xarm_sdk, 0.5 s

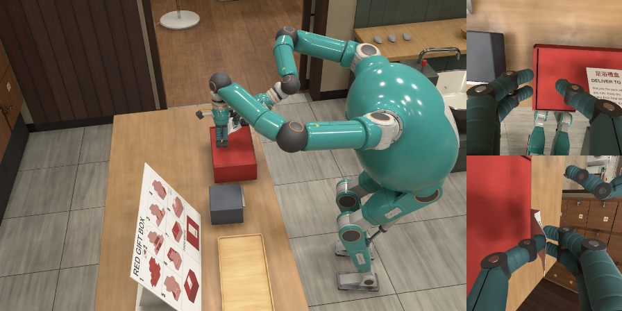R 572 97 180, 80 32 -50, 46 21 86, 0, tips 0 -6 144, 12 6 146, -12 5 146. L 616 222 186, 5 1 -100, 22 -97 0, 26, tips 0 22 146, 12 -21 147, -12 -21 147. Base. Camera 367 1484 1218, 12 -75 -65, -99 -13 -4
right.set_servo_cartesian([571.7, 96.7, 179.5, 120.2, 1.0, 112.6])
right.set_gripper_position(0)
right.move_thumb(0.0, -5.6, 143.9)
right.move_index(11.5, 5.9, 145.7)
right.move_middle(-11.5, 4.6, 146.0)
left.set_servo_cartesian([615.8, 222.3, 186.0, -179.8, -2.9, 13.0])
left.set_gripper_position(177)
left.move_thumb(0.0, 22.3, 145.5)
left.move_index(11.5, -20.8, 147.0)
left.move_middle(-11.5, -21.2, 146.8)
base.move(0.0, 0.0, 0.0)

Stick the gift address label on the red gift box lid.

right.set_servo_cartesian([567.5, 97.6, 141.1, 120.2, 1.0, 112.6])
right.set_gripper_position(3)
right.move_thumb(0.0, 13.7, 132.8)
right.move_index(11.5, -12.2, 135.7)
right.move_middle(-11.5, -13.5, 136.0)
left.set_servo_cartesian([625.1, 158.3, 159.8, -179.8, -2.9, 13.0])
left.set_gripper_position(178)
left.move_thumb(0.0, 22.1, 145.7)
left.move_index(11.5, -20.8, 146.9)
left.move_middle(-11.5, -20.7, 146.7)
base.move(0.1, 0.0, 0.0)
